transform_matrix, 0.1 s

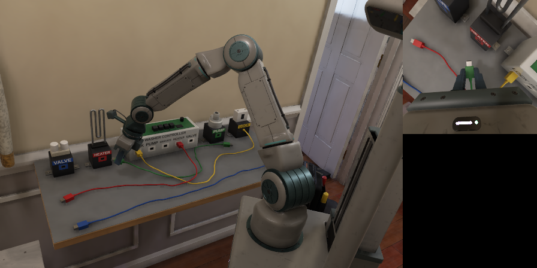R 604 -145 80, 35 -1 -94, -2 -100 0, 19. Base. Camera 186 769 779, 14 -85 -50, -97 -21 10
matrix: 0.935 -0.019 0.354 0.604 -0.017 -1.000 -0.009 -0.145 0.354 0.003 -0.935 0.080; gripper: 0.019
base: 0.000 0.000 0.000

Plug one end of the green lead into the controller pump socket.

matrix: 0.919 -0.184 0.348 0.567 -0.171 -0.983 -0.067 -0.172 0.354 0.003 -0.935 0.080; gripper: 0.001
